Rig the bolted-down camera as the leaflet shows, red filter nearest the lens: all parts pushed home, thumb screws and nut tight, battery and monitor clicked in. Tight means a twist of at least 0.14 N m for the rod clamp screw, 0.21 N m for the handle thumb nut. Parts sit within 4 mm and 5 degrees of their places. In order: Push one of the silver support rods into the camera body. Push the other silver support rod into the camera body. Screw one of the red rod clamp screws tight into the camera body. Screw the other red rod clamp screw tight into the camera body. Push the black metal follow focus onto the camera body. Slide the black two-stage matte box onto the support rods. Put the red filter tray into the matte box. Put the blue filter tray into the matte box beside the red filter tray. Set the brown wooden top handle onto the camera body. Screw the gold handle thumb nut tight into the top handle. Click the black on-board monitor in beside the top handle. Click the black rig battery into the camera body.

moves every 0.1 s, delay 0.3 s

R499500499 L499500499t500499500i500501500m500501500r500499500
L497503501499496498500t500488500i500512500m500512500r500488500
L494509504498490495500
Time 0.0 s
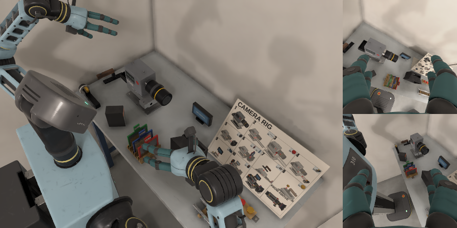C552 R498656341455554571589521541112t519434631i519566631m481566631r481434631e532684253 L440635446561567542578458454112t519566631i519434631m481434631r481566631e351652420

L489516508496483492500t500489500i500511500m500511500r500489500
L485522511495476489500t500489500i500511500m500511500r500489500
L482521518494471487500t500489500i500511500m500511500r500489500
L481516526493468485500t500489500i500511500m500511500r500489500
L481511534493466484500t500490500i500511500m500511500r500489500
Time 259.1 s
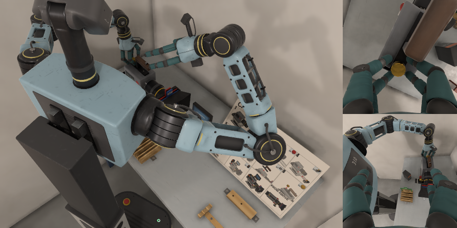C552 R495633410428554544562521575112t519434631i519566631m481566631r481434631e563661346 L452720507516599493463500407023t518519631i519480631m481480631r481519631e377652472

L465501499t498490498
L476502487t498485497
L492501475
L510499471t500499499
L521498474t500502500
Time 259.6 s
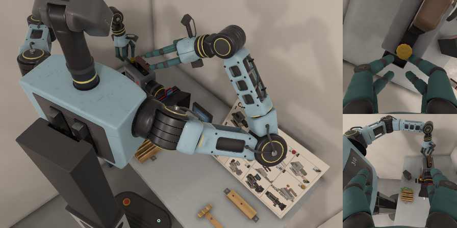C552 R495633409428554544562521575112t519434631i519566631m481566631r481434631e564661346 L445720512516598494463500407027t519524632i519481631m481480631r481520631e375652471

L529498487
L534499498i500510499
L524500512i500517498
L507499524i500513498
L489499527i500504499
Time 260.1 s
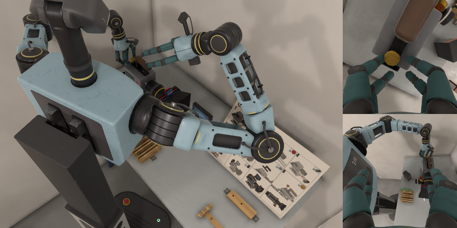C552 R493632411428554544562521575112t519434631i519566631m481566631r481434631e563661346 L446720505516598494465500406036t518519630i519467633m481480631r481520631e372651470

L477500523i500499500
L469501511t500497500
L465501500t499490499
L475502487t498485498
L492501475
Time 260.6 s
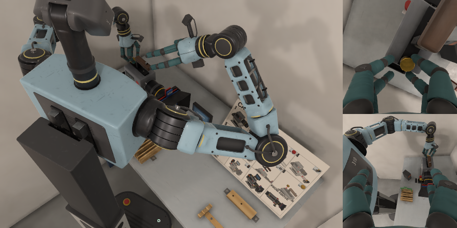C552 R496633409428553544562521575112t519434631i519566631m481566631r481434631e564661346 L450720511516598493463499407032t520531633i519482631m481480631r481520631e379653472

L510500471t500499499
L521498474t500502500e507497503
L529498487
L534499498i500510498
L526500503t500501500i500518497
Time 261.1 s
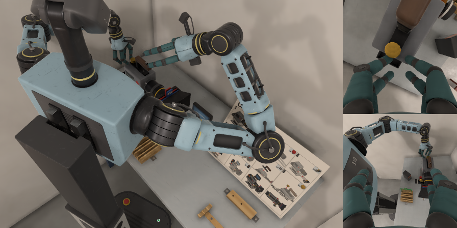C552 R494632411428554544562521575112t519434631i519566631m481566631r481434631e563661346 L443720507516599494464500407025t518517631i519476632m481480631r481520631e370652469

L514498504i500514497
Li500504499
Li500499500
Li500497501
hold
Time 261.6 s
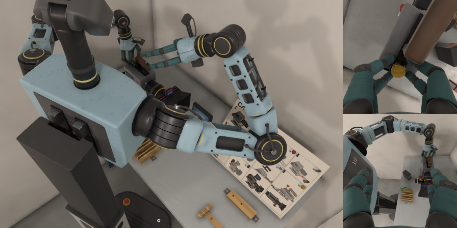C552 R495633410428554544562521575112t519434631i519566631m481566631r481434631e564661346 L453720506515599493463499407021t518520631i519483630m481480631r481520631e378652472

Lt501499500
L500499499
L497500508
L493500519
L486500523
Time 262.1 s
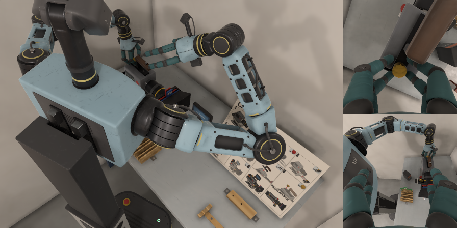C552 R494632410428554544562521575112t519434631i519566631m481566631r481434631e564661346 L453720506516599493463500407022t518520631i519481631m481480631r481520631e379652472

L479499520
L470500510
L465501499t498490498
L473502488t498485497
L490502476t498488497
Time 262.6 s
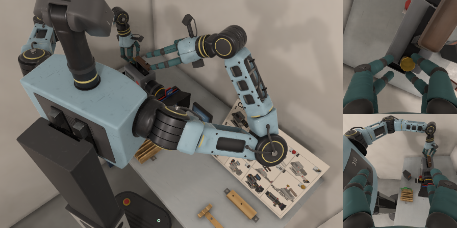C552 R496633409428553544562521575112t519434631i519566631m481566631r481434631e564661346 L450720511516598493463499407033t521530633i519481631m481480631r481520631e379652472

L509500471t499498500
L522498474t500502501
L529498487t500504501
L534499498i500509498
L523499512i500517497
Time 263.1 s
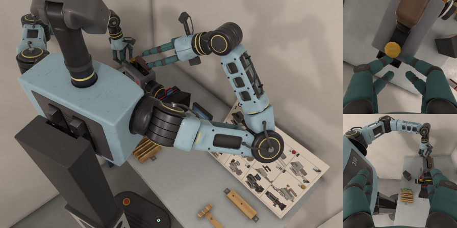C552 R493632411428554544562521575112t519434631i519566631m481566631r481434631e563661346 L442721507516599494464500407023t518516630i519477632m481480631r481520631e370651470

L506499524i500513497
L489500527i500504499
L477500522i500499500
L469501511
L465501499t499490498i500498501
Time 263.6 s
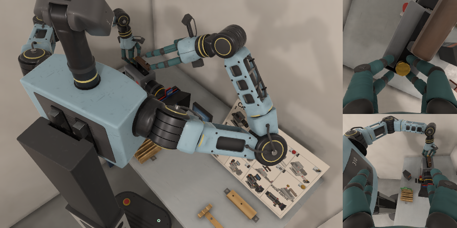C552 R495633409428554544562521575112t519434631i519566631m481566631r481434631e564661346 L452720509516599493463499407021t519520631i519483630m481480631r481520631e379652472

L476502487t498485497
L492501475
L510499471t500499500
L521498474t500502501
L529498487
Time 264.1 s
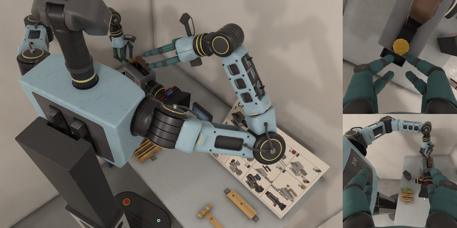C552 R494633411428554544562521575112t519434631i519566631m481566631r481434631e564661346 L442721510516598494463500407021t519518631i519481631m481480631r481520631e372652470

L534499499i500510498e531501509
L524499512t500501500i500518497e529499508
L507499524i500514497
L489500527i500504499
L476500523i500499500
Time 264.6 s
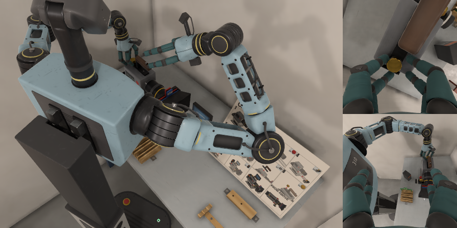C552 R494632410428554544562521575112t519434631i519566631m481566631r481434631e563661346 L451721506516598493464500407027t518519631i519476632m481480631r481520631e375652471

L469500510i500497501
L464501499t498490498
L473502488t498486497
L491502475t499490498
L510500471t500499500
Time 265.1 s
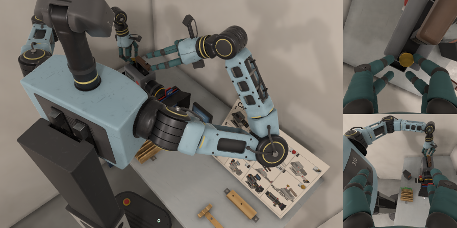C552 R496633409428553544562521575112t519434631i519566631m481566631r481434631e564661346 L449720511516598493463499407032t521531633i519482631m481480631r481520631e378652472

L522498474
L529498487t500503501
L537498498t500502500i500506499
L534498510i500508499
L518499520i500513498
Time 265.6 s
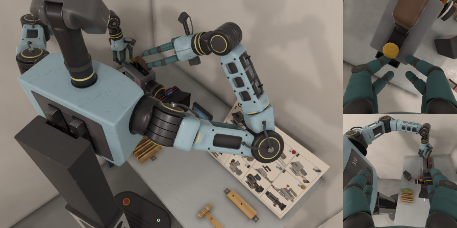C552 R493632411428554544562521576112t519434631i519566631m481566631r481434631e563661346 L442721506516599494465500406026t519518631i519475632m481480631r481520631e370651470

L494499524i500506499
L475500521i500501500
L466500510
L461501500t499496499i500498500
L464502495500496501500t497494499
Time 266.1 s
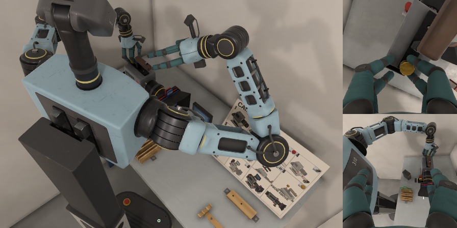C552 R497633409428553544562522575112t519434631i519566631m481566631r481434631e564661346 L453720511516599493463499407024t519522631i519482631m481480631r481522632e380653472

L479501494500491500500t496489498i500499500
L500501491500487500500t498496499
L515499488500485500500t499500500
L519497489500488500500
L516498491500492500500
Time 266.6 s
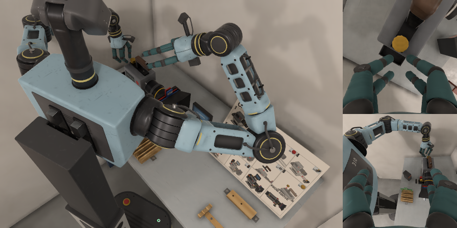C552 R493632410428554544562521576112t519434631i519566631m481566631r481434631e564661347 L441721511517598494468500405023t519519631i519480631m481480631r481520631e371652470

L507499495500496500500
L501500498
hold
Li500503499
L500499499
